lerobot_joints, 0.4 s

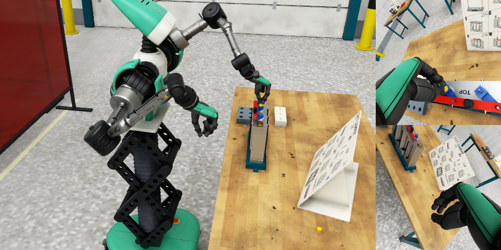R joints 148 111 -107 116 105 -97 -21, 309 -428 353, -1 -1 -100, 82 58 -1, 4, tips 15 37 124, 24 57 125, 6 56 125, -10 41 66, -21 39 60. L joints 131 18 -125 102 85 -75 112, 500 59 260, 2 0 -100, -85 -53 -2, 0, tips 15 -42 124, 23 -51 125, 6 -51 123, -10 -41 61, -22 -40 55. Torso joints 345. Base. Camera 466 -1554 1012, -16 86 -49, 98 18 0
{"right_j1.pos": 147.8, "right_j2.pos": 110.7, "right_j3.pos": -107.5, "right_j4.pos": 115.8, "right_j5.pos": 104.9, "right_j6.pos": -96.6, "right_j7.pos": -20.7, "right_grip.pos": 4, "right_thumb_x.pos": 15.0, "right_thumb_y.pos": 37.2, "right_thumb_z.pos": 124.4, "right_index_x.pos": 23.5, "right_index_y.pos": 56.6, "right_index_z.pos": 125.4, "right_middle_x.pos": 6.4, "right_middle_y.pos": 56.5, "right_middle_z.pos": 124.9, "right_ring_x.pos": -9.8, "right_ring_y.pos": 40.7, "right_ring_z.pos": 65.9, "right_little_x.pos": -21.1, "right_little_y.pos": 38.8, "right_little_z.pos": 59.6, "left_j1.pos": 130.6, "left_j2.pos": 17.5, "left_j3.pos": -124.8, "left_j4.pos": 102.5, "left_j5.pos": 85.2, "left_j6.pos": -74.7, "left_j7.pos": 111.5, "left_grip.pos": 0, "left_thumb_x.pos": 14.6, "left_thumb_y.pos": -42.4, "left_thumb_z.pos": 124.2, "left_index_x.pos": 23.5, "left_index_y.pos": -51.4, "left_index_z.pos": 125.2, "left_middle_x.pos": 6.2, "left_middle_y.pos": -50.5, "left_middle_z.pos": 123.3, "left_ring_x.pos": -9.8, "left_ring_y.pos": -41.0, "left_ring_z.pos": 61.2, "left_little_x.pos": -21.6, "left_little_y.pos": -40.1, "left_little_z.pos": 55.4, "t1.pos": 344.9, "forward.pos": 0.0, "left.pos": 0.0, "turn_left.pos": 0.0}

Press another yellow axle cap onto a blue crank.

{"right_j1.pos": 147.9, "right_j2.pos": 110.3, "right_j3.pos": -107.4, "right_j4.pos": 115.6, "right_j5.pos": 105.0, "right_j6.pos": -96.7, "right_j7.pos": -20.5, "right_grip.pos": 5, "right_thumb_x.pos": 14.9, "right_thumb_y.pos": 37.2, "right_thumb_z.pos": 124.5, "right_index_x.pos": 23.4, "right_index_y.pos": 57.2, "right_index_z.pos": 124.8, "right_middle_x.pos": 6.6, "right_middle_y.pos": 57.1, "right_middle_z.pos": 125.6, "right_ring_x.pos": -9.8, "right_ring_y.pos": 40.7, "right_ring_z.pos": 65.9, "right_little_x.pos": -20.8, "right_little_y.pos": 38.7, "right_little_z.pos": 59.7, "left_j1.pos": 131.4, "left_j2.pos": 17.3, "left_j3.pos": -125.6, "left_j4.pos": 102.6, "left_j5.pos": 86.7, "left_j6.pos": -74.3, "left_j7.pos": 110.9, "left_grip.pos": 2, "left_thumb_x.pos": 14.6, "left_thumb_y.pos": -37.3, "left_thumb_z.pos": 124.1, "left_index_x.pos": 23.5, "left_index_y.pos": -55.6, "left_index_z.pos": 125.0, "left_middle_x.pos": 6.2, "left_middle_y.pos": -56.5, "left_middle_z.pos": 125.3, "left_ring_x.pos": -9.7, "left_ring_y.pos": -39.0, "left_ring_z.pos": 64.4, "left_little_x.pos": -21.4, "left_little_y.pos": -39.1, "left_little_z.pos": 59.6, "t1.pos": 343.5, "forward.pos": -0.1, "left.pos": -0.1, "turn_left.pos": 0.0}
